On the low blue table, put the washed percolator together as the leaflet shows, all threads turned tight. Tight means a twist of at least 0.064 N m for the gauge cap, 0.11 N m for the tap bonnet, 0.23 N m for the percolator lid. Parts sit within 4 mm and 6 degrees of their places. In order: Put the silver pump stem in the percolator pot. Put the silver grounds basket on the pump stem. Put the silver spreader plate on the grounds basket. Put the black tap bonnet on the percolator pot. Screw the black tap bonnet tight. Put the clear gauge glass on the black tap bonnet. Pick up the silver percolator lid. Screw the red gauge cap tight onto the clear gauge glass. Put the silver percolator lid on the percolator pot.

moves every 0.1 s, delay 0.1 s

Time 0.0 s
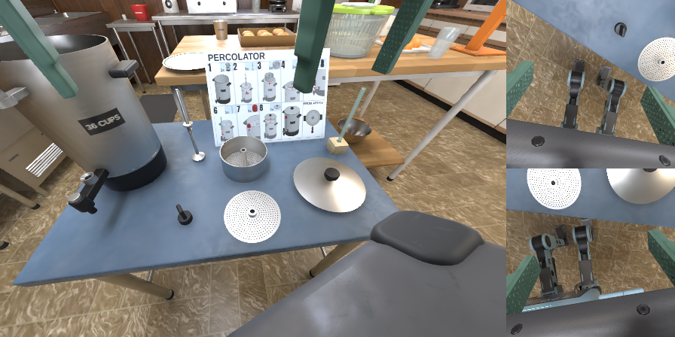C547 R528521299500600499589500545110e595502309 L442521286500600501589500545110e400495227 E473547

hold
R500499500 L500499500
R500495500e500496500 L500495500e499502504
R500491499e500491499 L501490499e499501507
R500487499e501487498 L501486499e500497506
R501483499e501483497 L500483500e501493505
R500479500e501480496 L500479500e502488504
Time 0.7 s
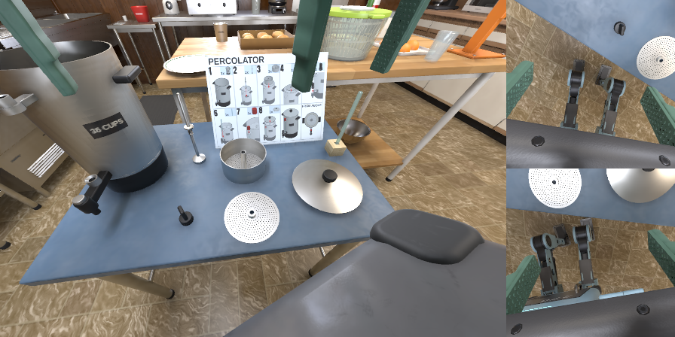C547 R527521300500600499589500545110e594501309 L442520287500600501589499545110e399498231 E473547

R500476500e500478496 L500476500500500501500e504484502
R500474500e499478496 L500475500e505480500
R500477500501500500500e500479497 L500477500e503480498
R500479500e501479497 L500479500e502479497
R500478500e501478496 L500478500e503478497
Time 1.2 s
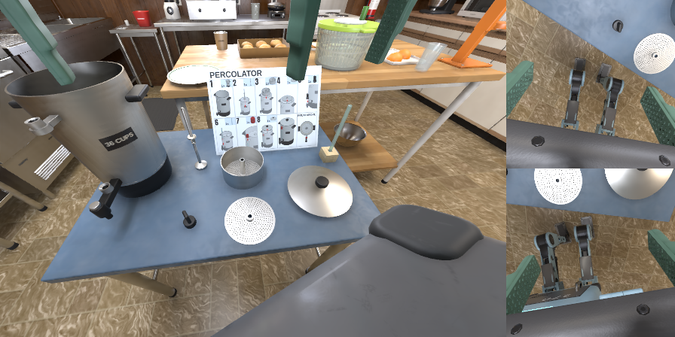C547 R526520303500600500589500545110e592501310 L440519289499600501589500545110e400499234 E473547

R500477500e501478496 L500477500501500500500e503478497
R500478500e501479496 L501478500e503479497
R500480500e501480497 L500480500e503480497
R500481500e501482498 L500481500e502481498
R500479500e501480497 L500479500e503479498
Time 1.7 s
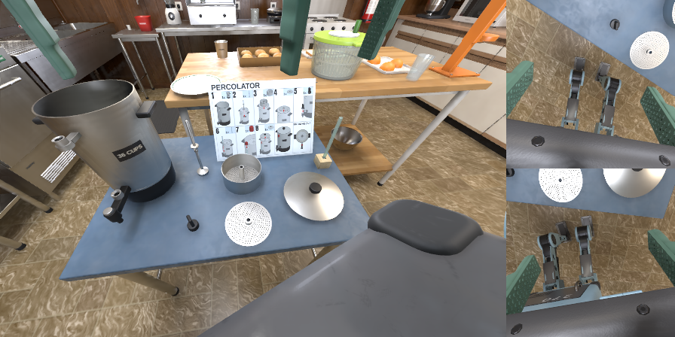C547 R525519305500600500589500545110e591502311 L439518292499600502589500545110e400500235 E473547

R500479500e501479497 L500479500e503479498
R500478499e501479497 L500478499e503478498
R500477499e501478497 L500477500e503477497
R500477500e501477496 L500477500e504477497
R500479500e501479497 L500478500e503478497
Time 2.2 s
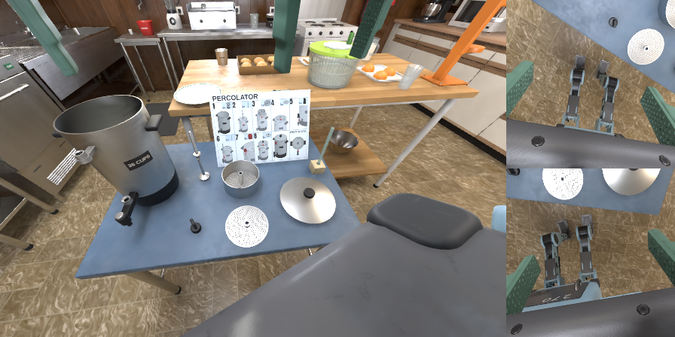C547 R523519309500600500589500545110e590501312 L437519295499600502589500545110e400500237 E473547

R500479500501500501500e501480497 L501478499e503478497
R501478499e502479496 L501478500501500500500e504478497
R501478499500500500500e501478495 L500478500e504479497
R500479500e500478496 L500479499e504480497
R500480500e501479496 L500479499e504479496
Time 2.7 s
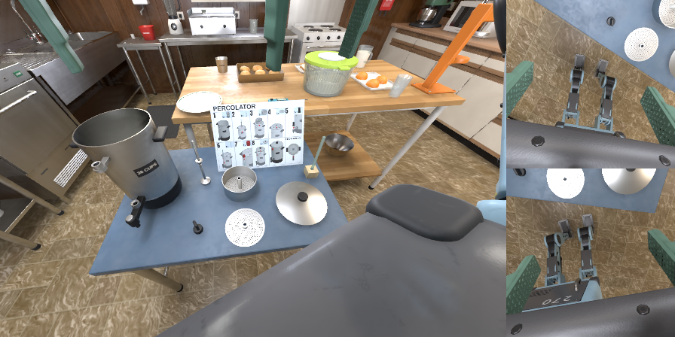C547 R521520313500600501589500545110e588503315 L435519299499600503589499545110e400502240 E473547

R500478500e501478495 L500478500e506477495
R500477500e501478494 L500478500e507477495
R501478499e501478493 L500478500e509477494
R500480500e501479492 L500480500e510478494
R499483501e501480491 L500483501e511480493
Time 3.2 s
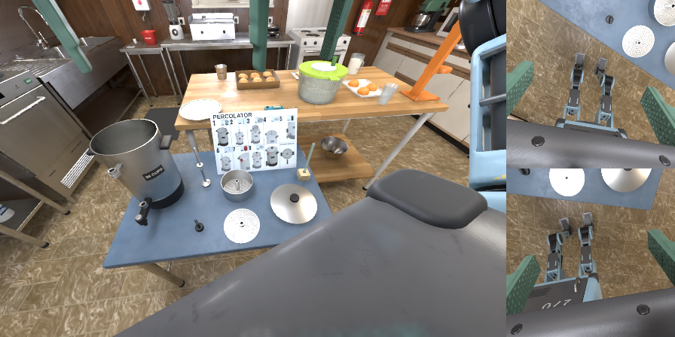C547 R517523321500600501589500545110e584506320 L431522308500600503589499545110e399504246 E473547

R499488502e501483490 L499488502e512483493
R499493502499500500500e501488492 L498493502e510489495
R499497502499500500500e499493495 L499498502499500500500e507495498
R499502503499500499500 L498505503
R499500502
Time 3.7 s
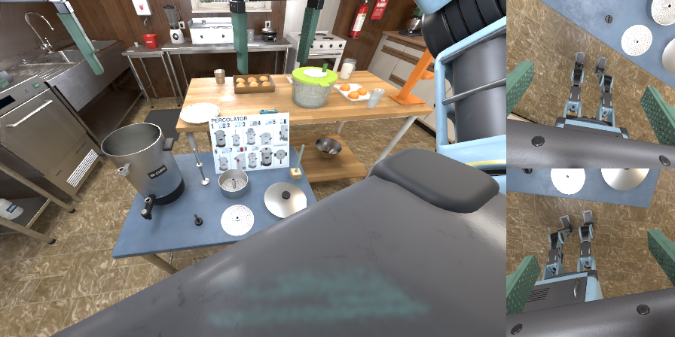C547 R511528333500600499589500545110e579508327 L425527319500600501589500545110e399507255 E473547

hold
hold
L501497498500500500500
L500500499
L495505498e495497494
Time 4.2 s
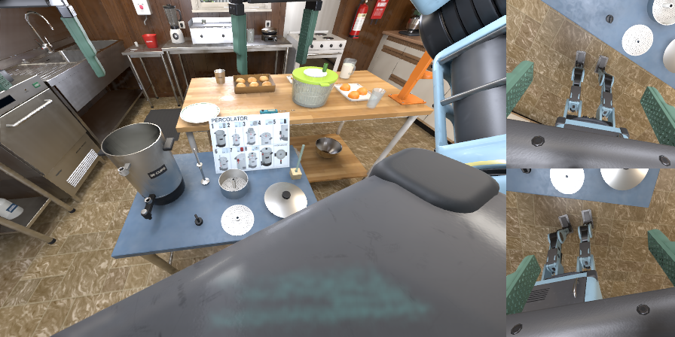C547 R511528333501600499589500546110e578508327 L425528319500600501589500545110e399508255 E473547

L487512495e487497486
L477521489e479498478
L470530485e474500473
L466534484e471508472
L465537484500499499500e470517475
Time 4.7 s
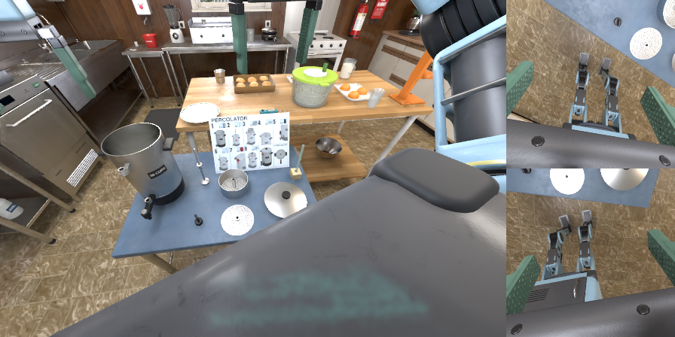C547 R511528333500600499589500546110e578508327 L414539315499600501589500545110e388509243 E473547

L465536484500496499500
L466536484499493500500
L466537484499491500500
L466536484500489500500
L466536484500489500500
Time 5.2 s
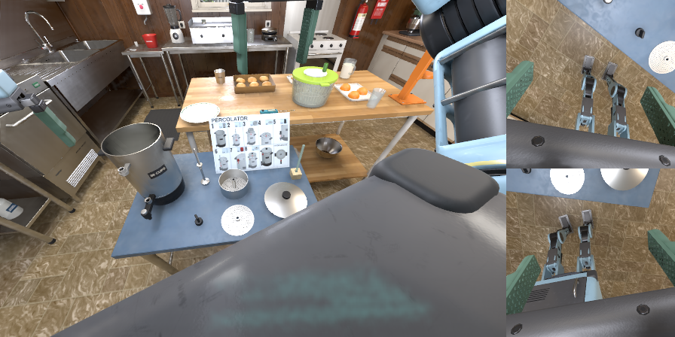C547 R511528332500600499589500546110e579508326 L397557307500600500585500553110e377518233 E473547

L466537484500489500500
L467536485499490500500e488516480
L470533487499492500500e491513483
L478524490500495500500
L487515493500497500500
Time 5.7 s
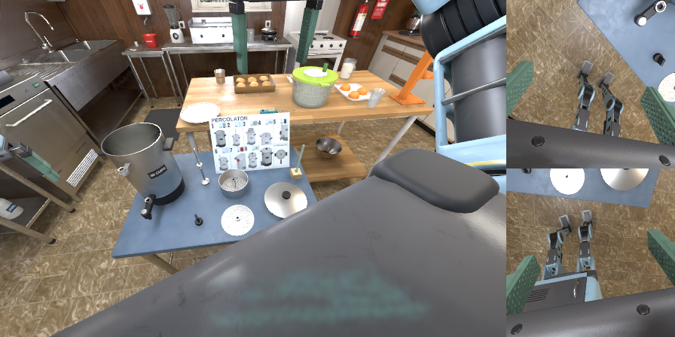C547 R511528332500600499589500546110e579508326 L379577299500600500573500568110e369527222 E473547

L494506497
hold
hold
hold
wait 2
B501501499
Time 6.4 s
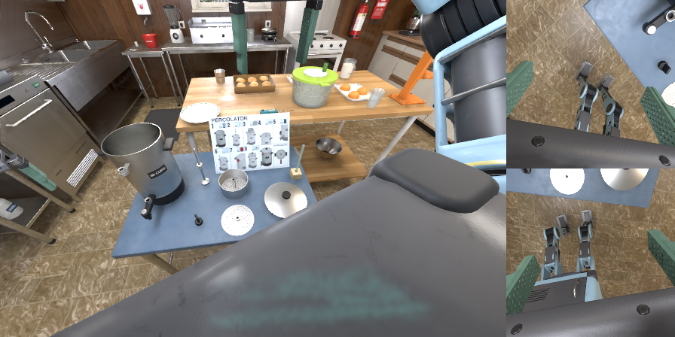C547 R511528333501600499589500546110e579508326 L375581297500600500571500570110e368530220 E473547

B504505498
B508510497
B512515495
B515519493
B518523491
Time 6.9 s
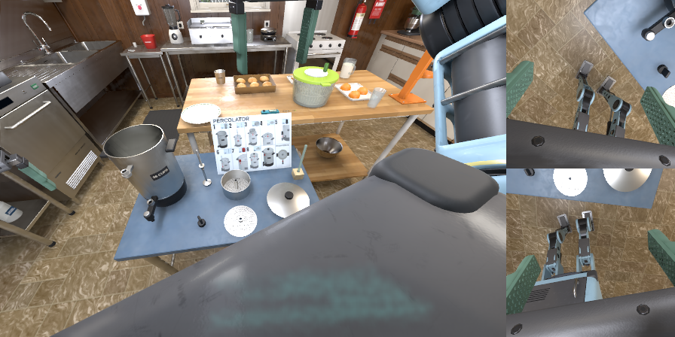C547 R511528333500600499589500546110e579508326 L375581297500600500571500570110e369530219 E473547

B522527489
B524530488
B526533488
B528535487
B529536486
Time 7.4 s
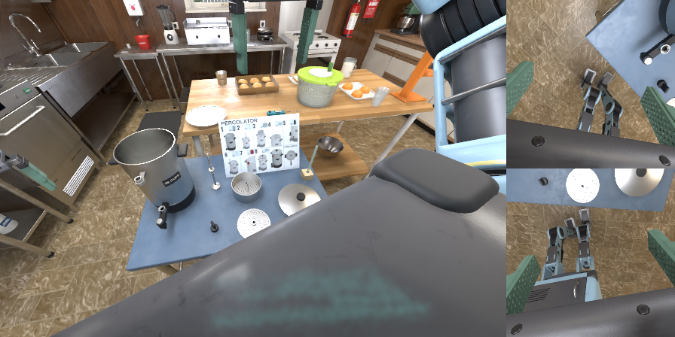C547 R511528332500600499589500546110e578508327 L375581297500600500571500570110e368530220 E473547

B529536486
B529536486
B529535486
B528534487
B526533488
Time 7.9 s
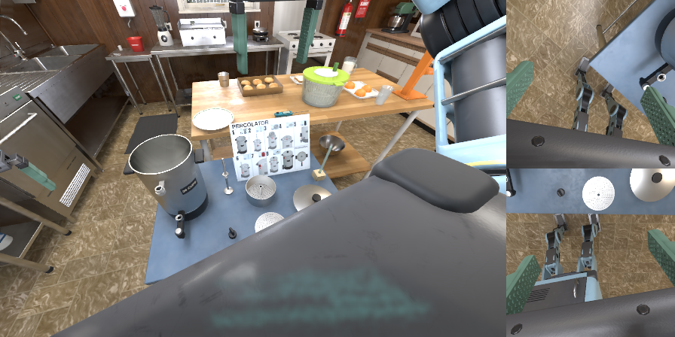C547 R511528332500600499589500546110e579508326 L375581297500600500571500570110e368530220 E473547

B523530489
B521526490
B518523491
B515519492
B512514494
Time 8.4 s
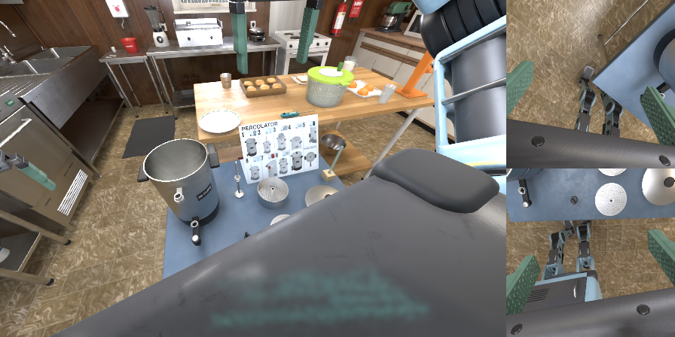C547 R511528332501600499589500546110e580508326 L375581297500600500571500570110e370529219 E473547

B508510496
hold
hold
hold
hold
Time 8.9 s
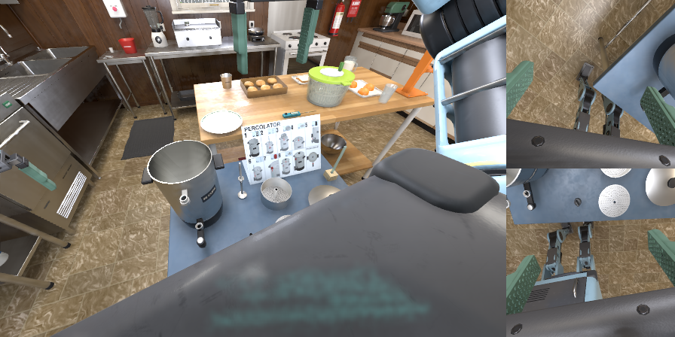C547 R511528332500600500589500546110e578508327 L375581297500600500571500570110e368530220 E473547

hold
hold
hold
hold
hold
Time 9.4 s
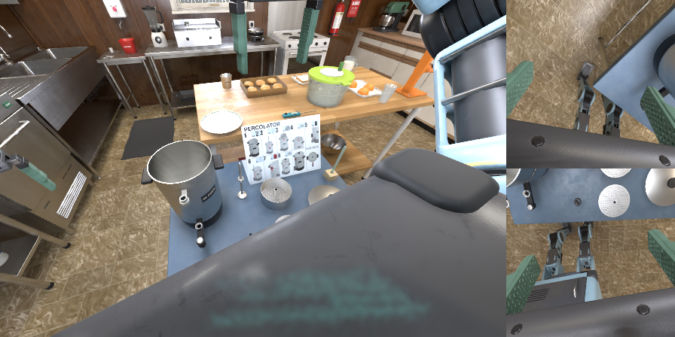C547 R511528332501600499589500546110e579508326 L375581297500600500571500570110e368530220 E473547

hold
R499501501500501500492
R498506503500503500500e503498498
R497514506500507500473e506496496
R494526512500515500500e506496496
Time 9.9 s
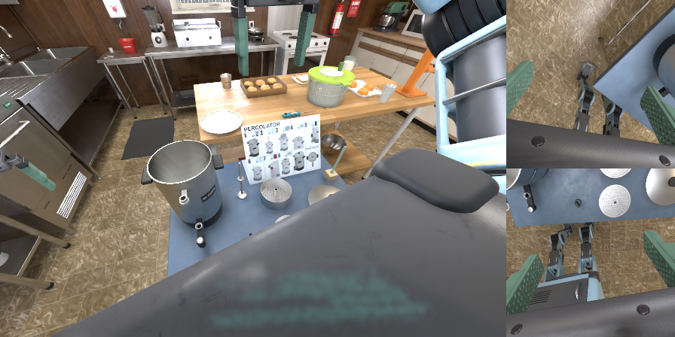C547 R510530333501600499591500542095e579508326 L375581297500600500571500570110e368530220 E473547

R491537517500522500471e503502500
R490543519500528500500e500509505
R490545519501532501473e499512507
R491545518500533501500e498512507
R492540516500533501500e496512507
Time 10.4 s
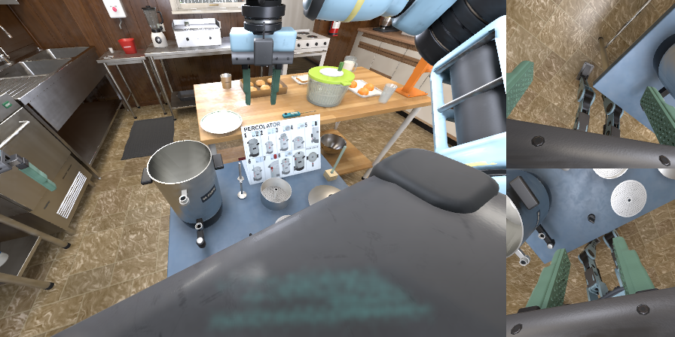C547 R505554343500600499599500489040e579511328 L375581297500600499571500570110e368530219 E473547

R492539515501534500500e494512507
R491541515501534500500e492511507
R490538515501534501500e492510506
R491538514500534501500e490510506
R491538514500533501500
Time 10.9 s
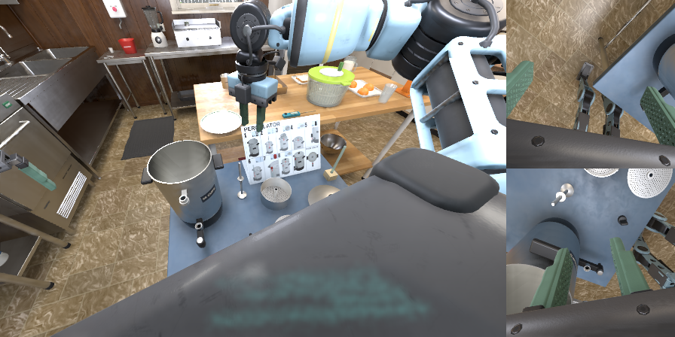C547 R501573350500600500577500436040e576516331 L375581297500600500571500570110e368530220 E473547

R490538515500533501500
R489539515500534500500
R489541515501534500500
R488543515501533500500
R488544516500533501500e479517507
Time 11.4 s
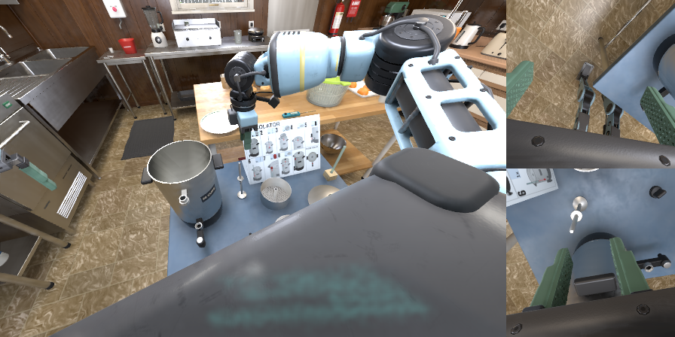C547 R495595358500600500524500403040e568524335 L375581297500600500571500570110e368530220 E473547

R488544516500530501500
R489541514501525500500
R491530510501518500500
R495520506501511501500
R498510502
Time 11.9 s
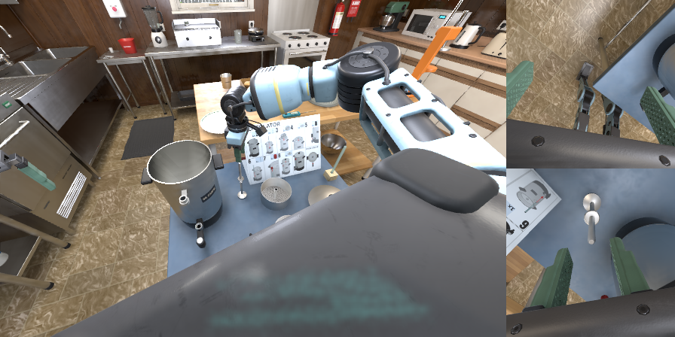C547 R489616365500600500478500403040e557534337 L375581297500600500571500570110e368529219 E473547

R500503500500501500500
R500500500
hold
R499501500
R497505500
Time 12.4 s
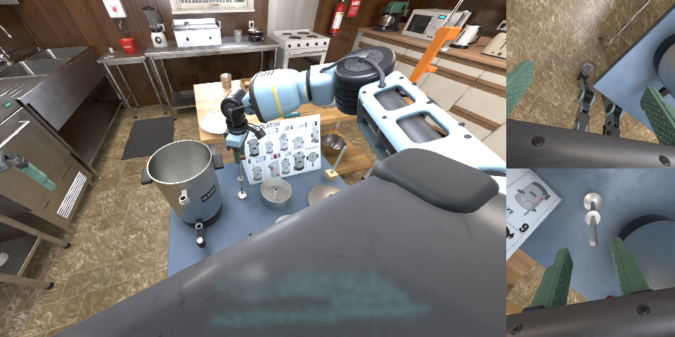C547 R489617365500600500475500403040e556535338 L375581297500600500571500570110e368530220 E473547

R495512500
R496522500
R498531500
R499536501
R499535501500499500500
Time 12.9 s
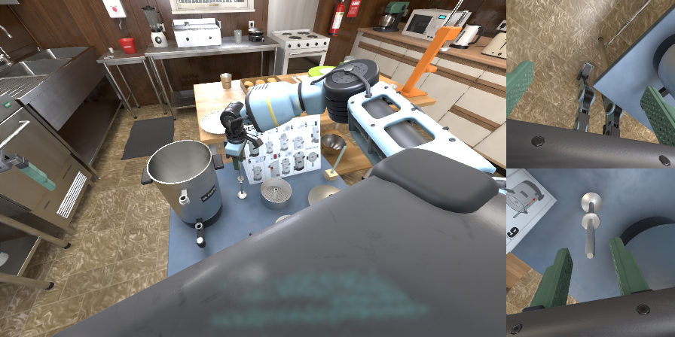C547 R488628365500600500475500403040e553541338 L375581297500600500571500570110e368530220 E473547

R500527500
R500517500
R500508500
hold
hold
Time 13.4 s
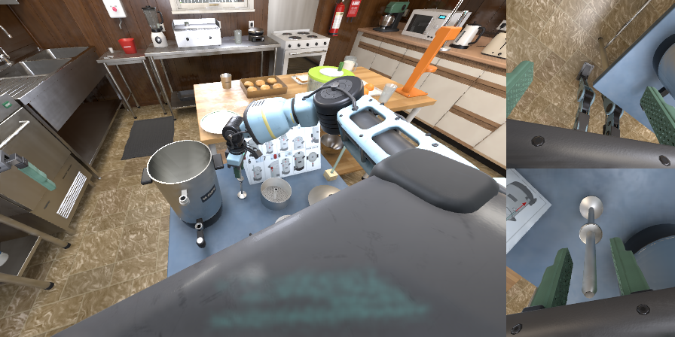C547 R487639365500600500476500403040e550548338 L375581297500600500571500570110e368529220 E473547

R500499500500500501460
hold
R500500500500500500500
hold
hold
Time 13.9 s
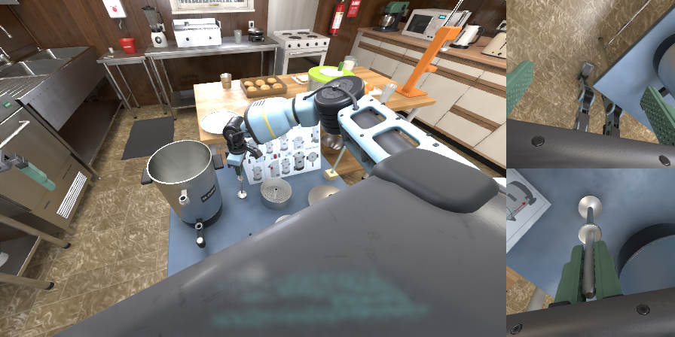C547 R487639365500600500476500403009e550548338 L375581297500600500571500570110e368529220 E473547

hold
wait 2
R500492500e500492500
R500481500e502486500
R499466500e506479499
R500456500
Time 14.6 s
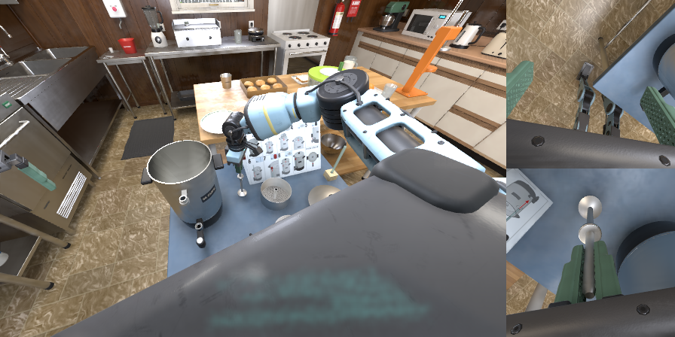C547 R487633365500600500476500403009e551545338 L375581297500600500571500570110e368530220 E473547

R501449499
R502446498
R501444498
R502444498
R502445497e507472493
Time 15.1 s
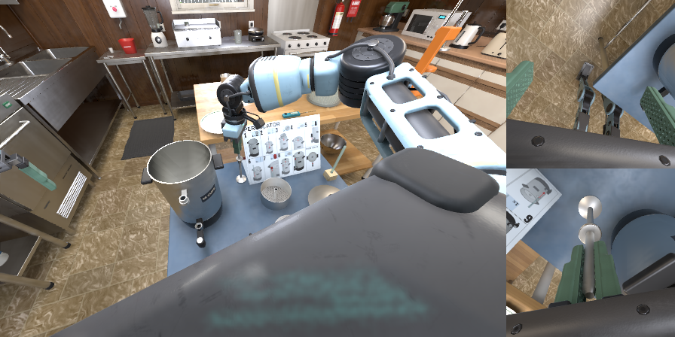C547 R488605365500600500476500403009e556531337 L375581297500600500571500570110e368530220 E473547

R502445496e506472492
R502444495e505474492
R502445494e504476491
R500445492e500476490
R495445490e496476489
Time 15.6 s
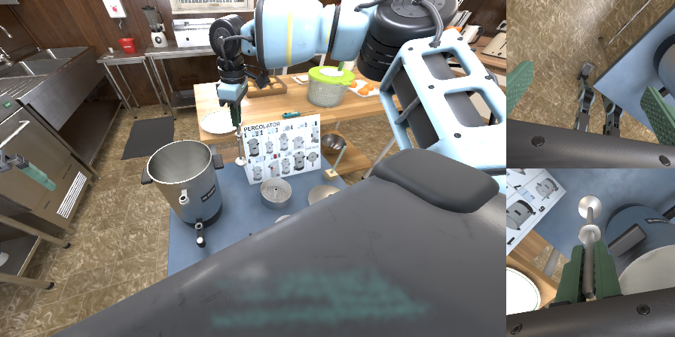C547 R489574363500600500476500403009e560517333 L375581297500600500571500570110e368530220 E473547

R488449488
R480453486
R469459485
R459469484500501500500
R452483485
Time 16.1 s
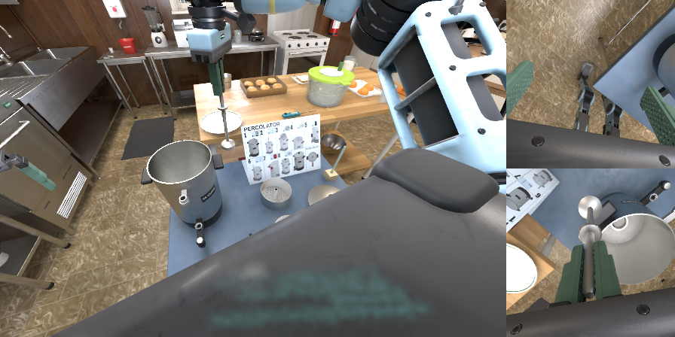C547 R478549356500600500476500403009e551505327 L375581297500600500571500570110e368529220 E473547

R449495486
R450511488
R454524489
R463538492
R472546495e479520499
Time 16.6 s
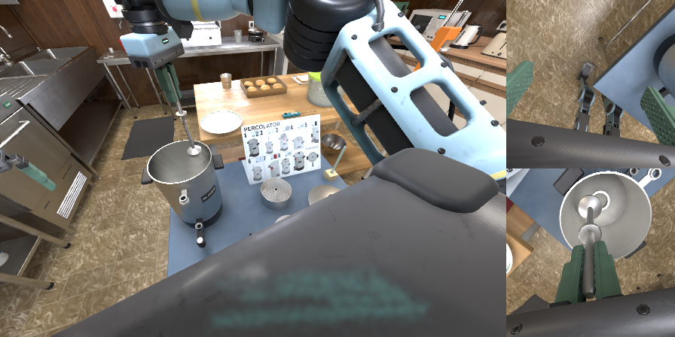C547 R452553348500600500476500403009e524508320 L375581297500600500571500570110e368530220 E473547

R481551497e487520503
R487553498e492522505
R491554499
R493555499
R496555500
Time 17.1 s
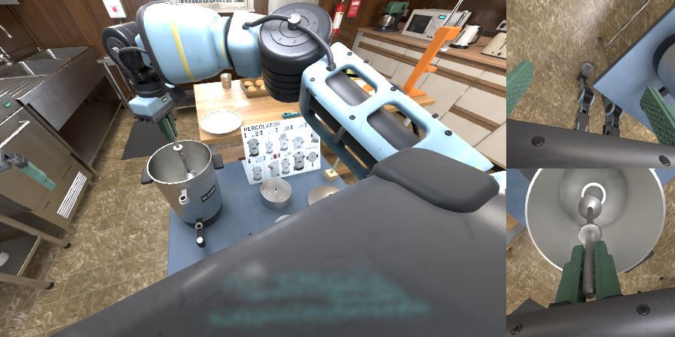C547 R443582347500600500475500403009e516521322 L375581297500600500571500570110e368529220 E473547

R498552501
R499545500
R500538500
R500528500
R500521500
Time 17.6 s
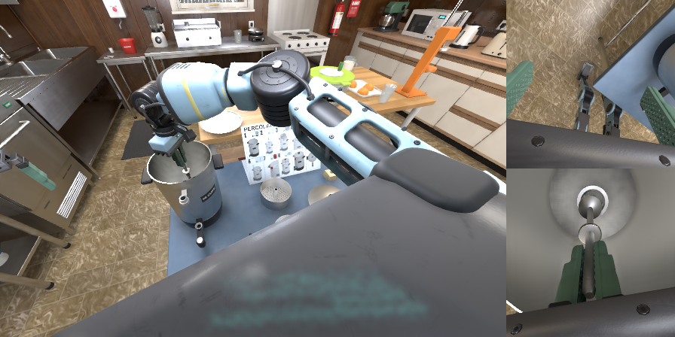C547 R442607347500600500475500403009e515534325 L375581297500600500571500570110e368529220 E473547

R500511500
hold
hold
hold
hold
R500501500
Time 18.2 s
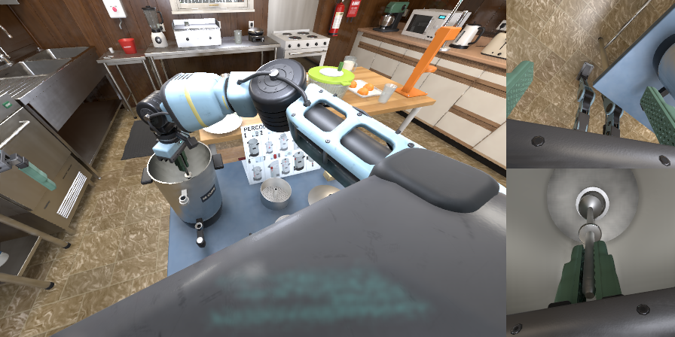C547 R442611347500600500475500403009e514537325 L375581297500600500571500570110e368530220 E473547

R500503499
R500504497
R500504497
R500505498
R500505499
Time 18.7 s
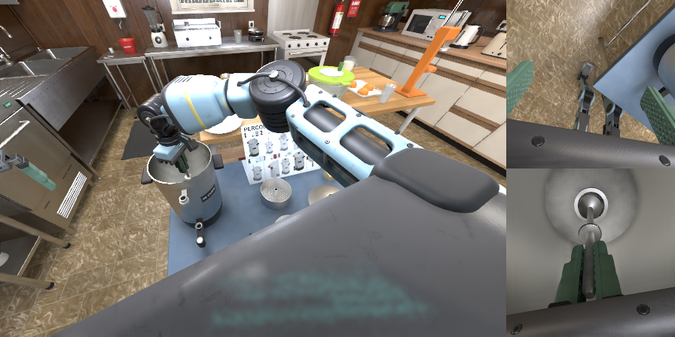C547 R442613346500600500475500403009e514538325 L375581297500600500571500570110e368530220 E473547

R500505499
R500505499
R500505499
R500505500
R500505500
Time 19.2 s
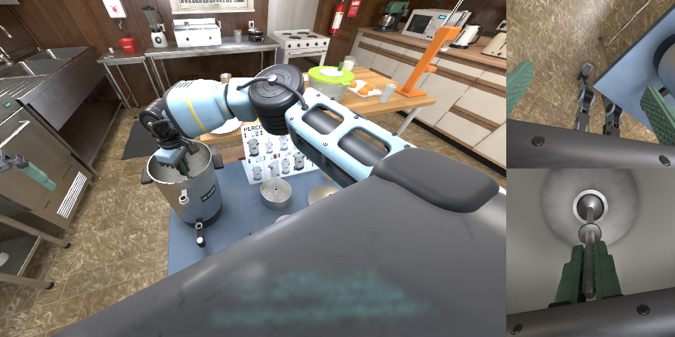C547 R442616345500600500475500403009e514540325 L375581297500600500571500570110e368529220 E473547

R500506500
R500506500
R500505500
R501504500
R501505500
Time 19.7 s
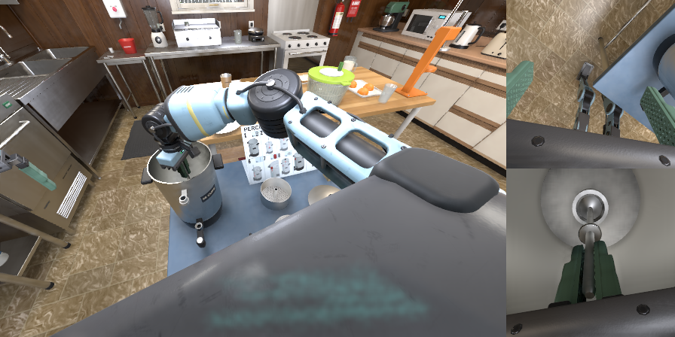C547 R442618345500600500475500403009e514541325 L375581297500600500571500570110e368530220 E473547

R501506500
R500500500
hold
hold
hold
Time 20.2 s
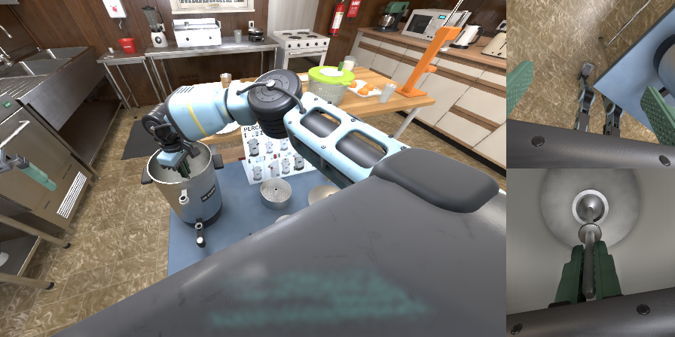C547 R442618345500600500475500403009e514541325 L375581297500600500571500570110e368530220 E473547

hold
hold
R501500500500500500536
hold
hold
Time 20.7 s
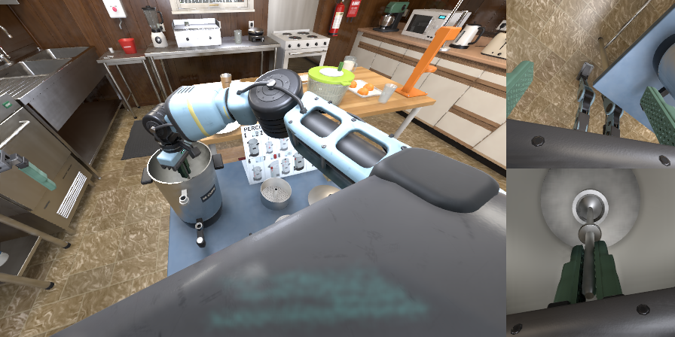C547 R443618345499600500475500403025e514541325 L375581297500600500571500570110e368530220 E473547

hold
hold
hold
R500496500
R500489500
R500477500
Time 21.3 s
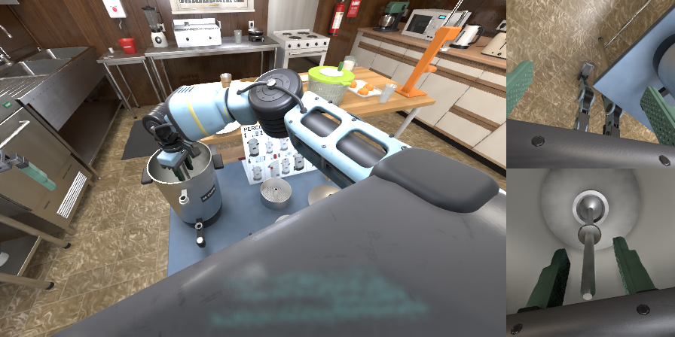C547 R443617345500600500475500403045e514540325 L375581297500600500571500570110e368530220 E473547

R500465499
R500462499
R500470500
R500482500
R500493500
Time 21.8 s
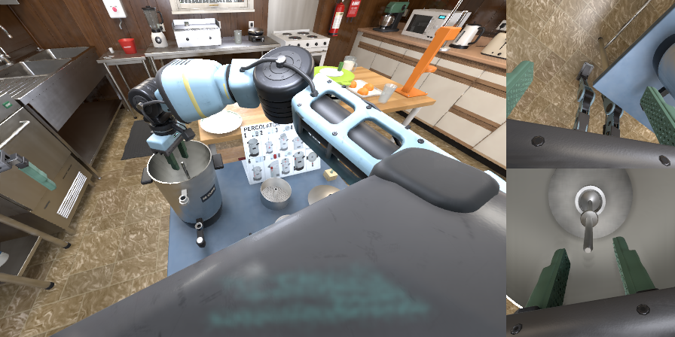C547 R442602345499600500475500403045e516532325 L375581297500600500571500570110e368530220 E473547

hold
hold
R506496499
R515490499
R528482500
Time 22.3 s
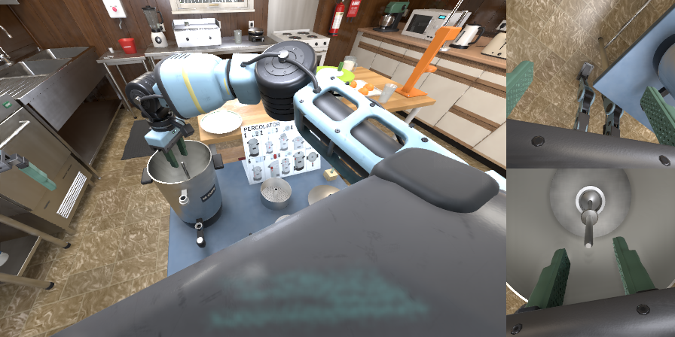C547 R443599345500600500476500403045e517531325 L375581297500600500571500570110e368530220 E473547

R539479500
R547481501
R551487503e550481510
R552499506
R550512508
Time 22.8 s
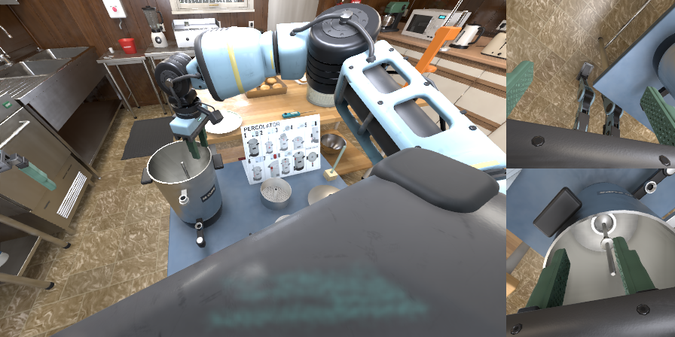C547 R464590346499600500476500403045e539520332 L375581297500600500571500570110e368530220 E473547

R546524510500500499500
R543530512
R539535511
R537538511
R535540511e523516503
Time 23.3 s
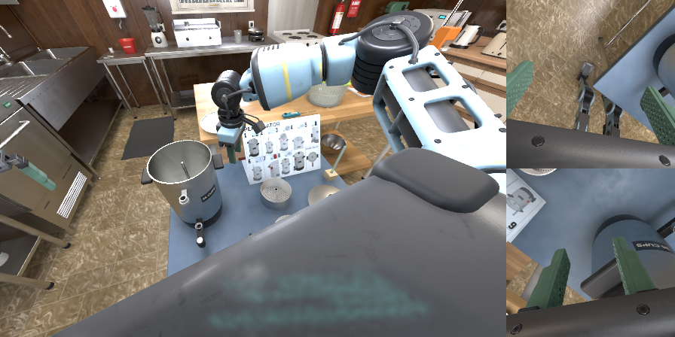C547 R491605351500600500475500403045e564526336 L375581297500600500571500570110e368530220 E473547

R533541511
R532541510
R532542510e521526501
R531543509500500499500e520530500
R530543509
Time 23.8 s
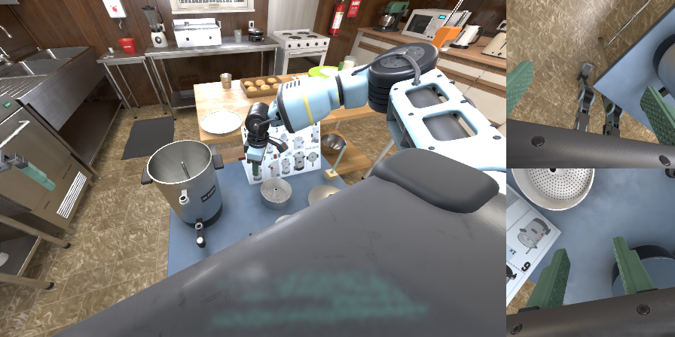C547 R508625356500600500475500403045e574535337 L375581297500600500571500570110e368529220 E473547

R530544509
R530544509e516529497
R528543508e514529496
R526540508
R518530506
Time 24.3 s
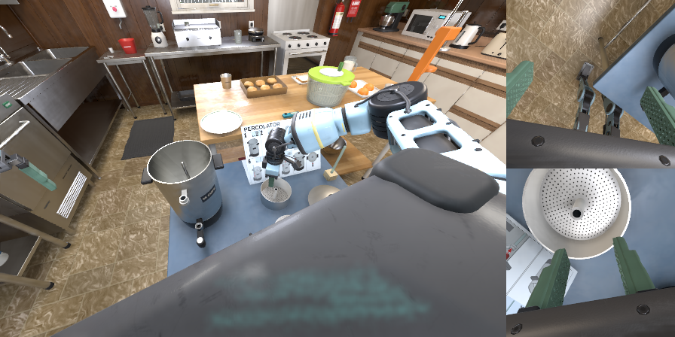C547 R524649361501600500475500403045e582551335 L375581297500600500571500570110e368530220 E473547

R511521503
R504510502
hold
hold
hold
R499504499
